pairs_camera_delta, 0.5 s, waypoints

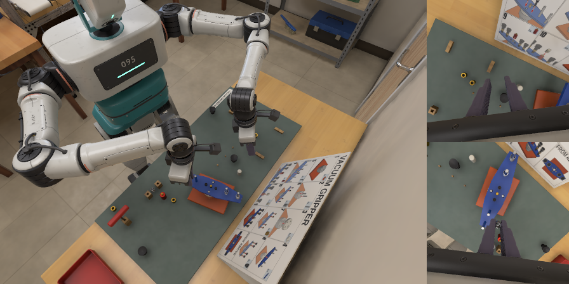R -77 118 758, 1 52 86, -14 85 -51, 12. L 138 20 869, 22 52 82, -7 85 -52, 32. Base. Camera 863, -2 -52 -86

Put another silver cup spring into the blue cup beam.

R: position x=+18 y=-18 z=+17 rotation rx=+0.0 ry=+0.3 rz=-0.2 grip=-12 | L: position x=+34 y=-63 z=+89 rotation rx=+0.5 ry=-5.2 rz=-9.0 | base forward=+0 left=+0 turn_left=+0.0
